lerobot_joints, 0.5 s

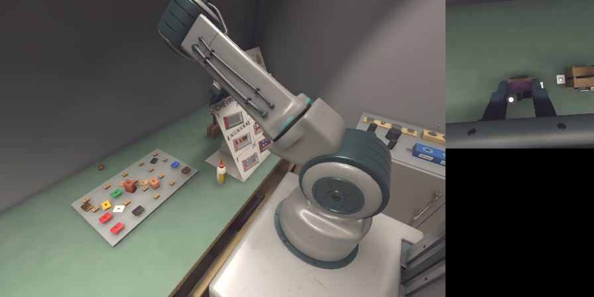R joints -2 61 -63 96 -88 -62 -95, 597 -336 167, 47 -1 -88, -1 -100 1, 30. Torso joints 585. Base. Camera 82 300 562, 46 -63 -62, -80 -60 1
{"j1.pos": -1.8, "j2.pos": 61.2, "j3.pos": -62.9, "j4.pos": 95.7, "j5.pos": -87.7, "j6.pos": -61.5, "j7.pos": -94.5, "grip.pos": 27, "t1.pos": 585.1, "forward.pos": 0.0, "left.pos": 0.0, "turn_left.pos": 0.0}

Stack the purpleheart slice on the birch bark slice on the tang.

{"j1.pos": -1.4, "j2.pos": 62.6, "j3.pos": -61.9, "j4.pos": 95.8, "j5.pos": -86.0, "j6.pos": -60.8, "j7.pos": -95.7, "grip.pos": 18, "t1.pos": 586.2, "forward.pos": 0.0, "left.pos": 0.0, "turn_left.pos": 0.0}
